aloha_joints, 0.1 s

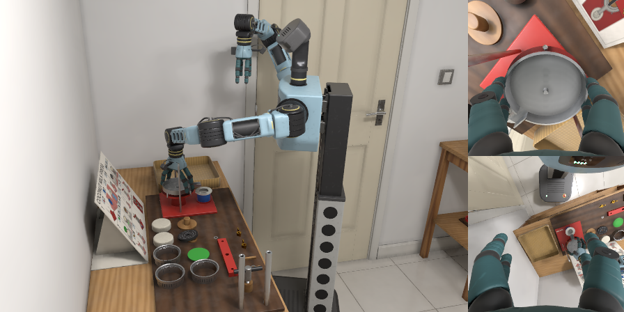R joints 151 44 -98 114 -35 103 163, 281 -131 526, 0 0 -100, 0 100 0, 112, tips 19 -66 131, 19 66 131, -19 66 131, -19 -66 131. L joints 85 20 -107 73 -90 71 29, 529 89 110, 0 0 -100, 91 -42 0, 112, tips 18 66 131, 19 -66 130, -19 -66 130, -19 65 131. Torso joints 777. Base. Camera 87 1698 967, 11 -91 -40, -99 -13 1
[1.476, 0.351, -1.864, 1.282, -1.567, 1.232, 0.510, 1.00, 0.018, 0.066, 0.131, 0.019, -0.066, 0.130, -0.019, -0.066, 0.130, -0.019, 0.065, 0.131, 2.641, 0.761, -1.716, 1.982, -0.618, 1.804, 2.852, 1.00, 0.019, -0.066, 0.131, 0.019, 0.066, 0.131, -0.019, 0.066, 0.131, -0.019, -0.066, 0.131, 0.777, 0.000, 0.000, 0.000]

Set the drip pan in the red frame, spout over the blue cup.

[1.470, 0.351, -1.867, 1.283, -1.572, 1.225, 0.512, 0.90, 0.017, 0.048, 0.136, 0.020, -0.037, 0.136, -0.018, -0.037, 0.137, -0.018, 0.040, 0.136, 2.641, 0.762, -1.716, 1.983, -0.617, 1.803, 2.853, 1.00, 0.019, -0.066, 0.131, 0.019, 0.066, 0.131, -0.019, 0.066, 0.131, -0.019, -0.066, 0.131, 0.777, 0.000, 0.000, 0.000]
